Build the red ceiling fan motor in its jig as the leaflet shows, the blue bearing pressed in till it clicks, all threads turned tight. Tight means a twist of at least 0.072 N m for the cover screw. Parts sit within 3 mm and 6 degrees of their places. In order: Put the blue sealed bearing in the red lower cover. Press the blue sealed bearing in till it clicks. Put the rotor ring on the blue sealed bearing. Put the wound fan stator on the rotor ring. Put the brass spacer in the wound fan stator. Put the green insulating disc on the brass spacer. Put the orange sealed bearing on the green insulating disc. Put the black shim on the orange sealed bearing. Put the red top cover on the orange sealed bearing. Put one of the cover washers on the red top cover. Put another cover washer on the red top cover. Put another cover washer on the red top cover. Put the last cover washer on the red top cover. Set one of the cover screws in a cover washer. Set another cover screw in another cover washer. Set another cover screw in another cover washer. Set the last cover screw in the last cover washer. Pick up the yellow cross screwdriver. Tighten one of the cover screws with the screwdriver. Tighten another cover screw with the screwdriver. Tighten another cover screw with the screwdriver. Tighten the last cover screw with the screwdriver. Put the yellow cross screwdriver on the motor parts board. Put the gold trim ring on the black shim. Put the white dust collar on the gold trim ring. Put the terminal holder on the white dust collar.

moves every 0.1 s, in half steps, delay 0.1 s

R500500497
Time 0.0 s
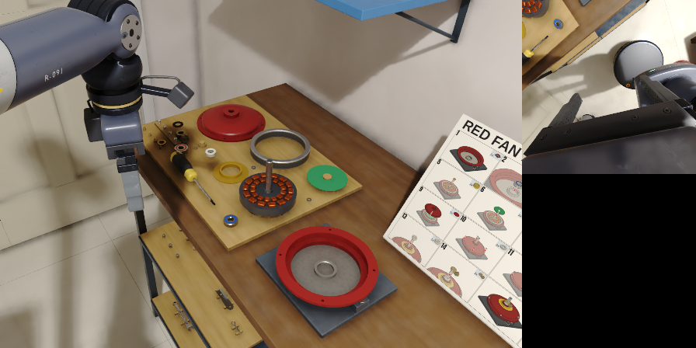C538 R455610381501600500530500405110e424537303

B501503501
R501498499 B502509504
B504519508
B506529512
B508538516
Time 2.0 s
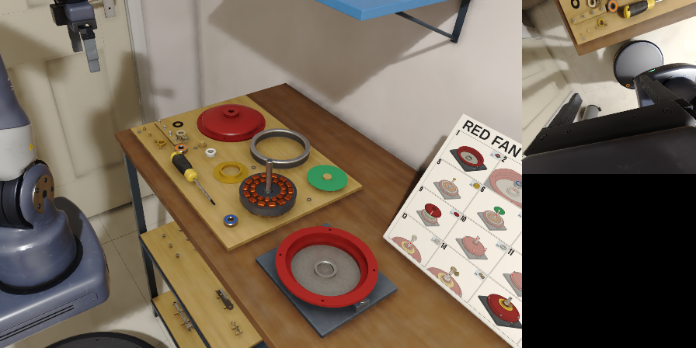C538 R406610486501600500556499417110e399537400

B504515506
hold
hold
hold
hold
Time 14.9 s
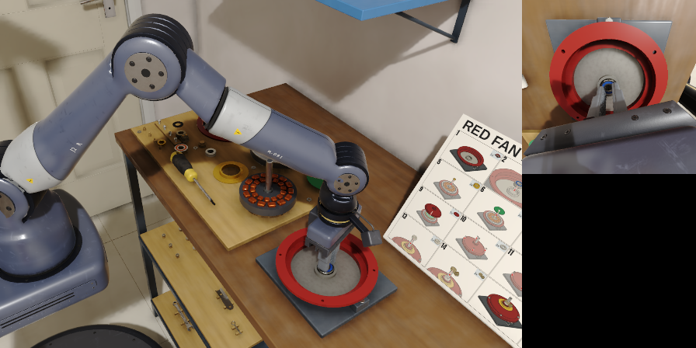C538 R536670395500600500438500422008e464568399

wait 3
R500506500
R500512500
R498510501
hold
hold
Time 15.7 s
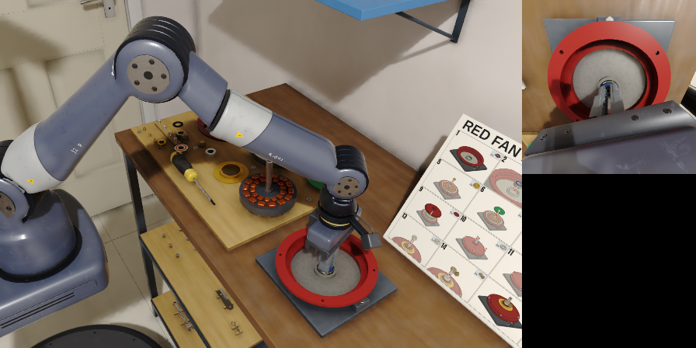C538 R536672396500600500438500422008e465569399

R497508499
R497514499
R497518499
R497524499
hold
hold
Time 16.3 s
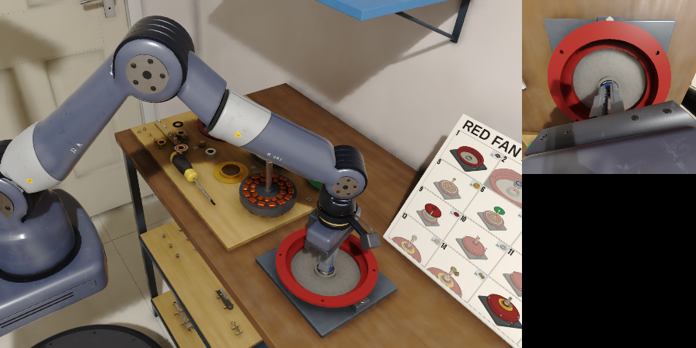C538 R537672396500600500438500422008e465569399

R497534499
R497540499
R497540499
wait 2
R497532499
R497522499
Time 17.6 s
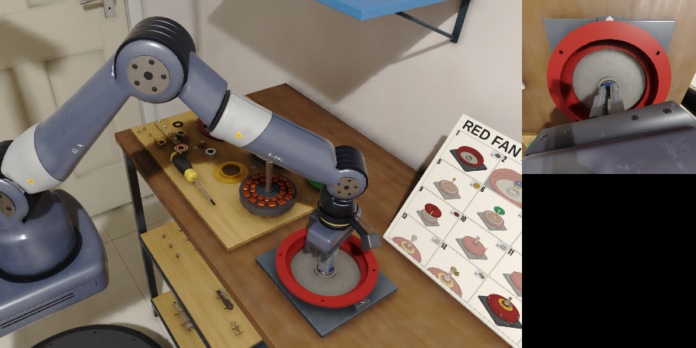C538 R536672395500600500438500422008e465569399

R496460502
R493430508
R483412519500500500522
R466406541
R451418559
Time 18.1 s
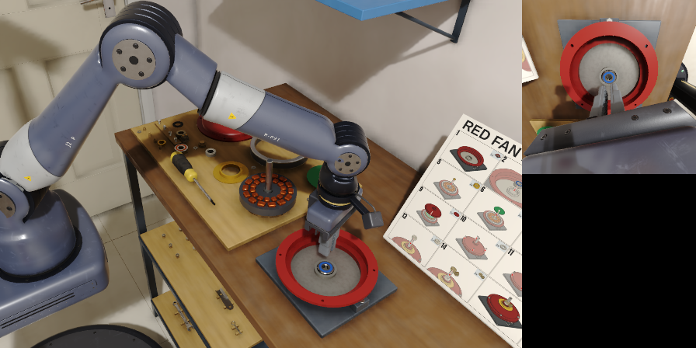C538 R534656399500600500438500422016e456560401

R441434575
R437448586500498500500
R436462593
R440472597
R447482603
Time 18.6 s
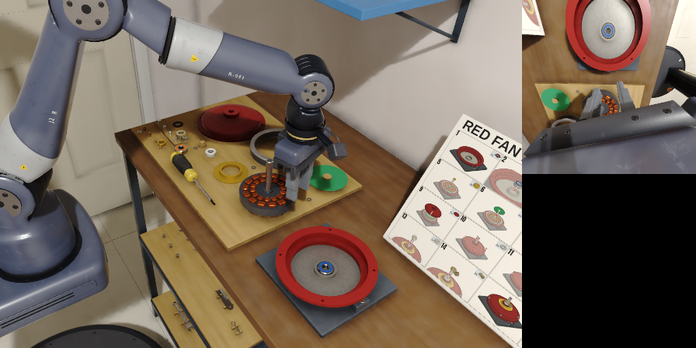C538 R520642419500600500438500421030e442550408

R453490607
R461500609501498502500
R469508610
R478520612
R485528612
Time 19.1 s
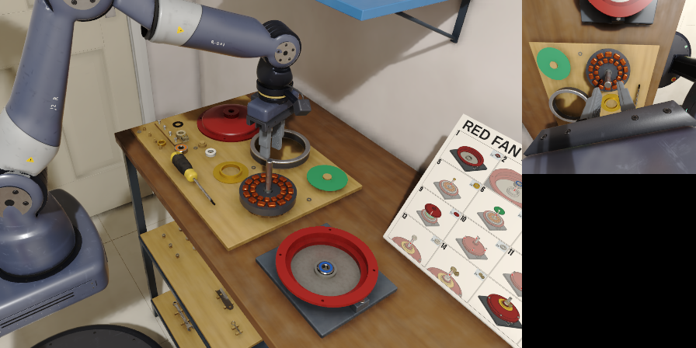C538 R507641451500600500439500421030e437550421

R489542607
R492554599
R495570582
R499578563502498499500
R501570535
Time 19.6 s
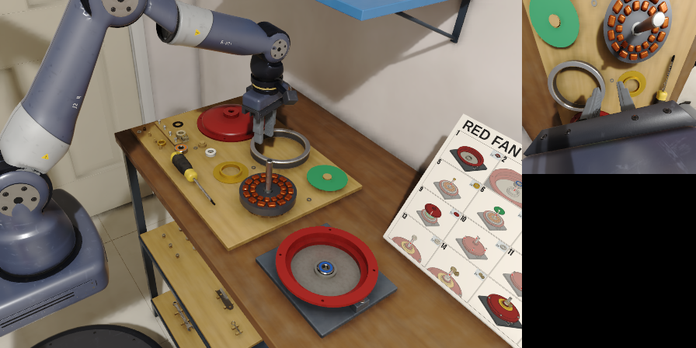C538 R505656478500600500439500421030e444560436

R499548512
R497524499
hold
hold
hold
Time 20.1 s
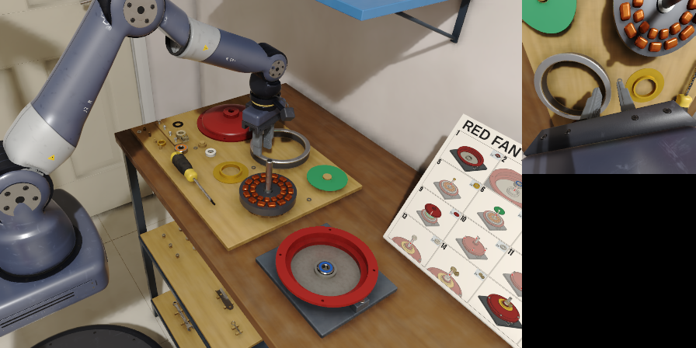C538 R505665481500600500440500420030e446562438

hold
hold
R500498496
hold
R501498497
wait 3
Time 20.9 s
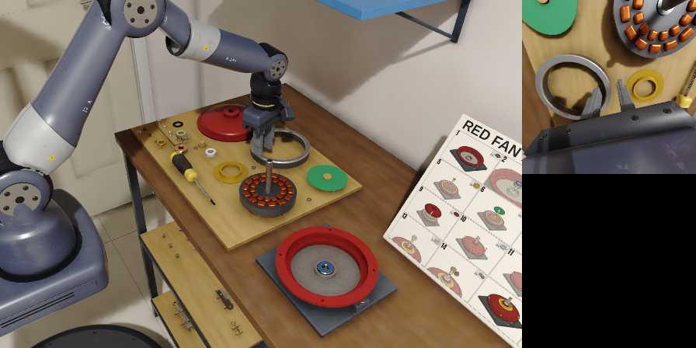C538 R506665481500600500440500420030e447562438

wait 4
R500516500
R502532504
R501536502
R500528500
R499514498
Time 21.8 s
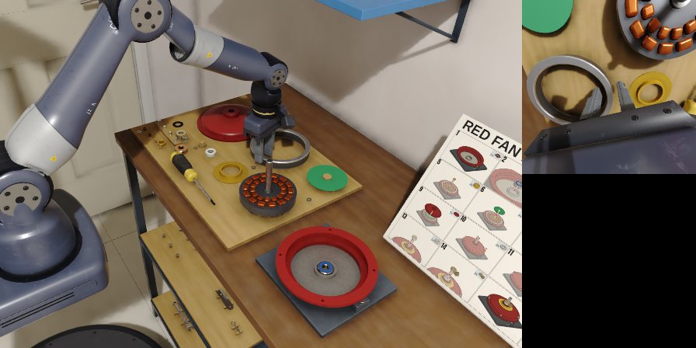C538 R506671482500600500440500420030e449565440

hold
hold
R499500498500500500470
hold
hold
hold
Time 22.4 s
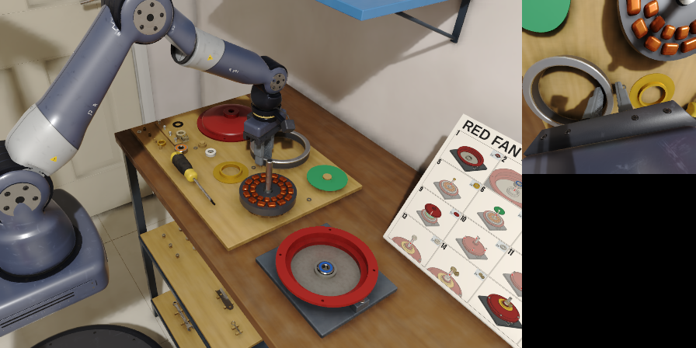C538 R506672482500600500440500420021e449566440

hold
hold
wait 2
R498478496
R498456496
R499424489
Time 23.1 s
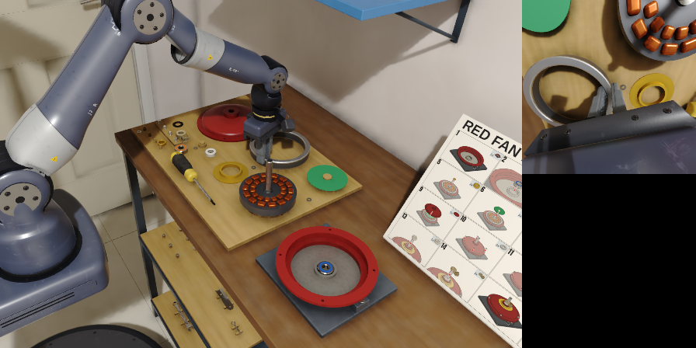C538 R506670481499600499440499420013e448565440

R497398475
R495392452
R493402430502502499500
R493420412500502500500
R493432401
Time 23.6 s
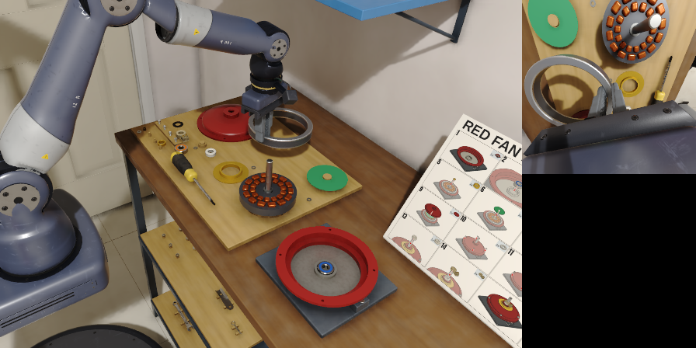C538 R505648471499600499439499420013e440554430

R496446393500500500500
R498456390
R504466383499502498500
R508476383499502498500
R515484382500502500500
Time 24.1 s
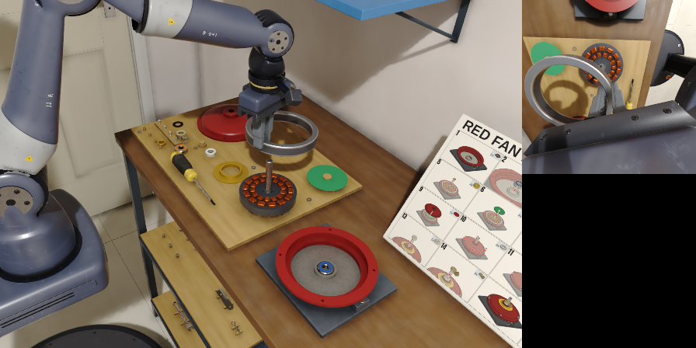C538 R504635442498600497439496421013e432546415

R522492383500500500500
R530500386500500500500
R536508385499502498500
R540516390499502498500
R545526394
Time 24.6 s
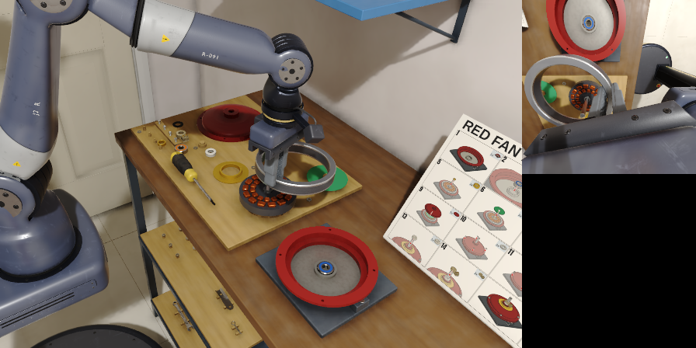C538 R510635411496600496438494422013e434546405

R547538400499500498500
R545550408
R537566425
R531576441502500499500
R518564467
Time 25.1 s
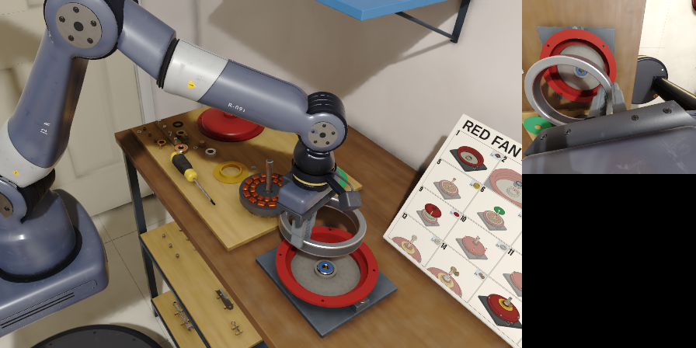C538 R523650383495600494438492422013e451556395

R507546488
R502522499
hold
hold
R498494501503500496500
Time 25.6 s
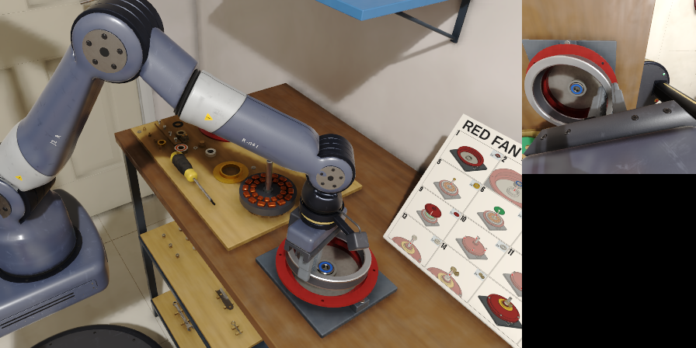C538 R525659380495600494438492422013e454559394

hold
hold
hold
hold
R497494504
hold
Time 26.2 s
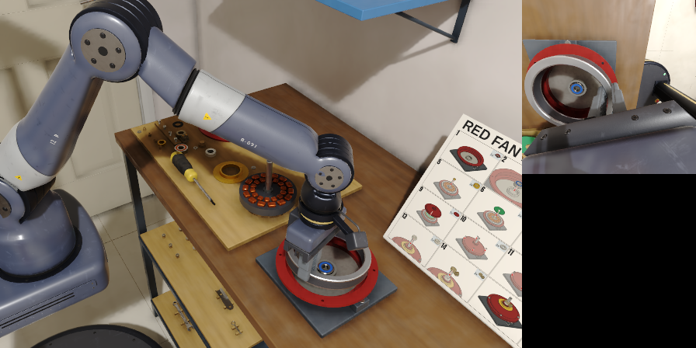C538 R525659380495600494438492422013e454559394

hold
hold
R498504501
R498512501
R500514500504500498500
R501510502
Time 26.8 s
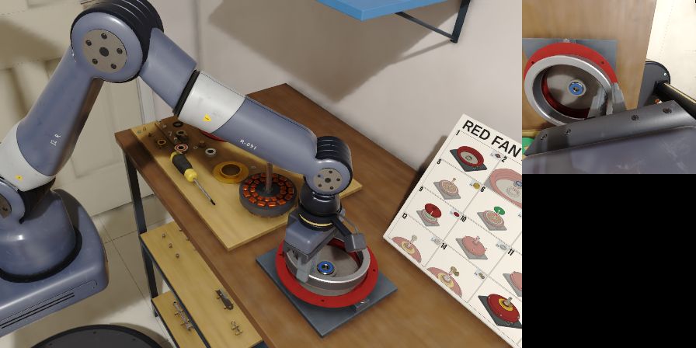C538 R524661380495600494438492422013e455559394

R499504503
R500498504503500496500
R503494505
R503496507
R503502505505500496500
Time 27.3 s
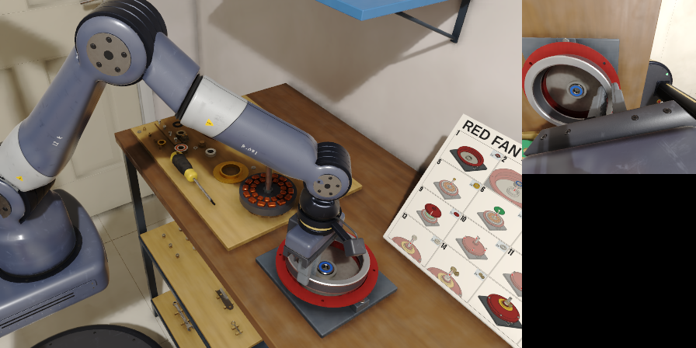C538 R525663381496600495438493422013e456560394

R501508502508500494500
R499510498512502492500
R497510499509502491500
R498508501505500493500
R498508501
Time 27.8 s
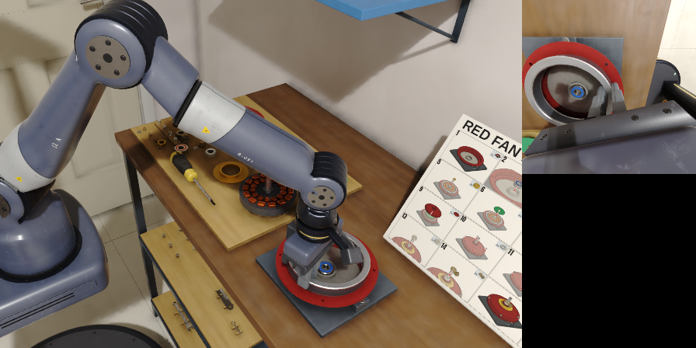C538 R525666381500600500437500422013e456560392

R497506499
R496502497
R497498499
R498496501504500498500
hold
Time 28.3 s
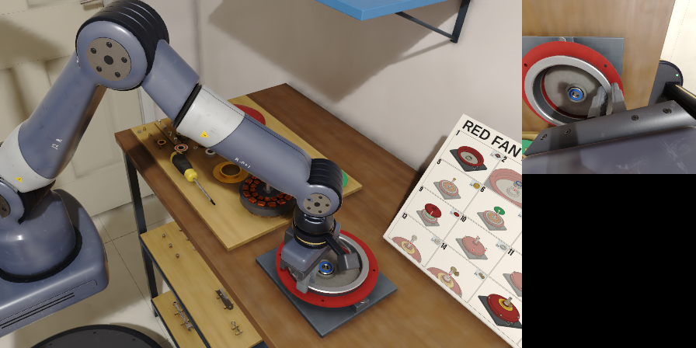C538 R525668381501600501438501422013e456561392

hold
R500498500500500500513
hold
hold
hold
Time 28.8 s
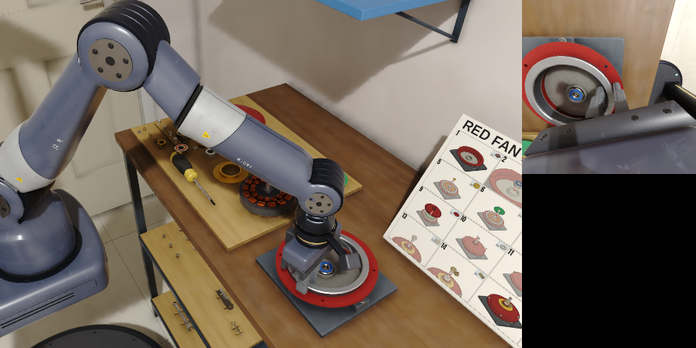C538 R525668381500600501438501422025e456561392

hold
hold
hold
R498478501
R496456506500500500508
R490436536
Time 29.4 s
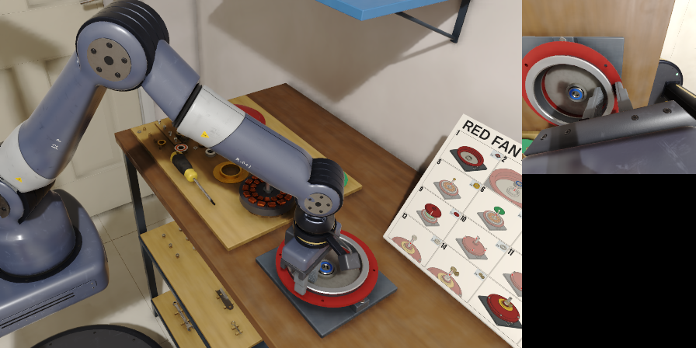C538 R525667381500600501438501422026e456561392

R484428568
R479432594
R474446608
R473454615
R472460618
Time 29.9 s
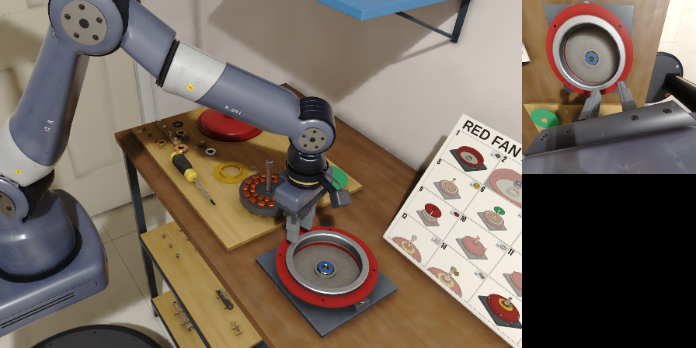C538 R520649404501600501437501422034e444551404

R473466619499500503500
R473470619
R473476619
R474484612
R480496587
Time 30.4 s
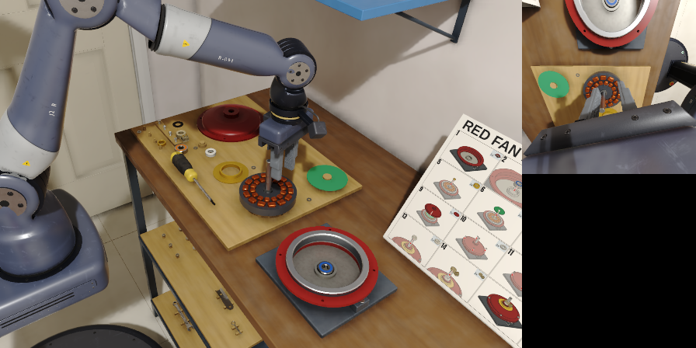C538 R514641433500600500437500422034e439549413

R487504555
R492504526
hold
hold
hold
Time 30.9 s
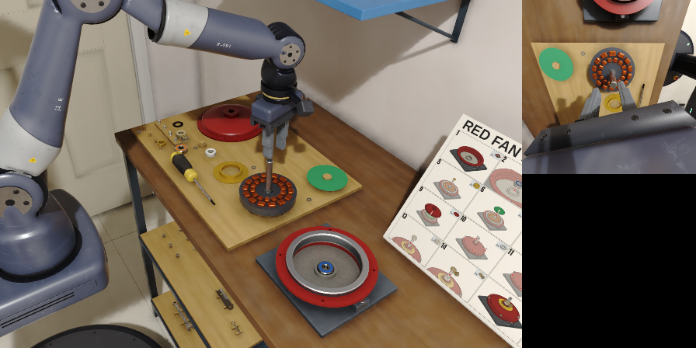C538 R511641447500600500437500422034e438550419

hold
hold
R500500496
hold
hold
hold
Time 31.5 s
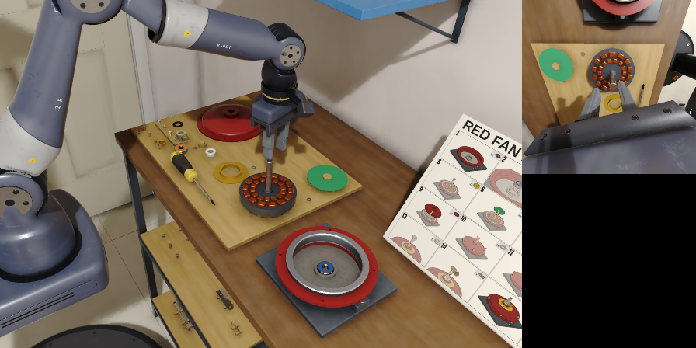C538 R511641447500600500437500422034e438550418

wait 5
R492516497
R484534494
R487550495
R495556498
R497550499
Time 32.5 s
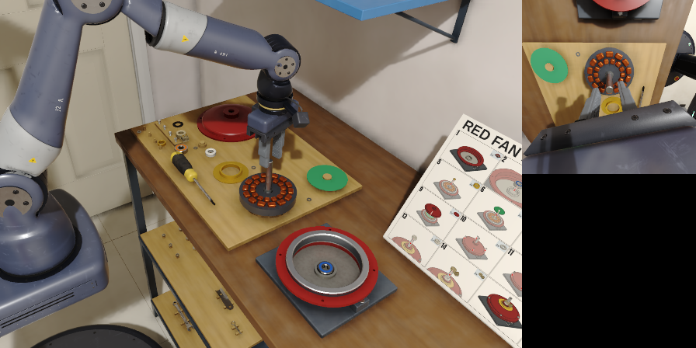C538 R509650446500600500437500422034e441551419

R497534499
R499516498
R499504498
hold
hold
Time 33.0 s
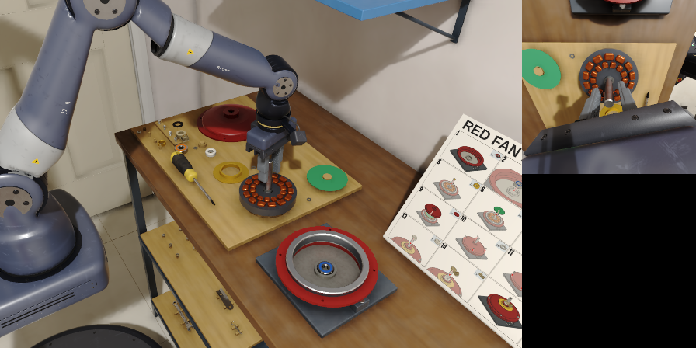C538 R509656446500600500438500422034e442552420

R499498498500500500466
hold
hold
hold
hold
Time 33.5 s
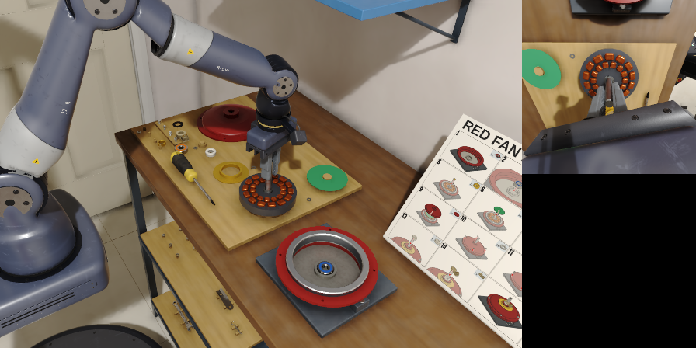C538 R509656446500600500438500422014e442552420

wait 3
R497480499
R499458498
R508424489
R516400473
R530412443501500497500
